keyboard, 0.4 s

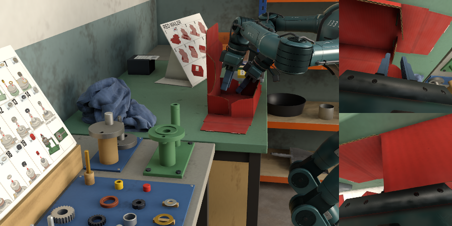R 267 497 1609, -57 81 17, -29 0 -96, 2. L 182 408 1377, -26 96 9, -36 -1 -93, 28. Base. Camera 523, -1 34 94, 100 3 0

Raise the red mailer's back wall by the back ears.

R> x2 L> d2 r88 s24 k6 e22 l4 z9
